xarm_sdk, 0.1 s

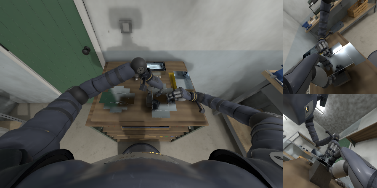R 443 -184 86, 0 92 -40, 0 40 92, 0, tips 15 41 123, 19 54 125, 7 56 125, -10 42 57, -21 40 52. L 445 -74 136, 0 9 -100, -3 100 9, 25, tips 15 -27 124, 23 -69 126, 7 -66 125, -10 -41 65, -21 -39 59. Base. Head 0 56. Camera 121 0 615, 56 0 -83, 0 -100 0
right.set_servo_cartesian([442.9, -184.4, 86.1, 113.7, 0.1, -179.7])
right.set_gripper_position(0)
right.move_thumb(14.6, 41.1, 122.7)
right.move_index(19.4, 54.4, 124.7)
right.move_middle(6.9, 55.7, 125.5)
right.move_ring(-10.1, 41.5, 56.8)
right.move_little(-21.4, 40.1, 51.9)
left.set_servo_cartesian([444.5, -74.4, 136.1, 174.6, 0.3, -178.2])
left.set_gripper_position(225)
left.move_thumb(14.8, -27.1, 124.2)
left.move_index(23.0, -69.4, 126.1)
left.move_middle(6.6, -65.7, 124.9)
left.move_ring(-10.3, -40.6, 65.3)
left.move_little(-21.3, -39.1, 59.3)
base.move(0.0, 0.0, 0.0)
head.move(0.1, 56.0)

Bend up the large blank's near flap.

right.set_servo_cartesian([443.0, -185.4, 82.3, 120.2, 0.1, -179.7])
right.move_thumb(19.6, 73.1, 104.7)
right.move_index(19.4, 35.5, 114.7)
right.move_middle(4.0, 32.8, 111.4)
right.move_ring(-10.5, 41.8, 56.6)
right.move_little(-21.0, 40.3, 51.7)
left.set_servo_cartesian([443.7, -62.3, 160.1, 187.6, -0.1, -178.2])
left.set_gripper_position(213)
left.move_thumb(14.8, -27.2, 124.2)
left.move_index(24.0, -66.4, 125.1)
left.move_middle(7.2, -65.2, 124.5)
left.move_ring(-10.3, -39.8, 65.8)
left.move_little(-21.5, -39.3, 58.5)
base.move(0.2, 0.0, 0.0)
head.move(0.1, 55.9)
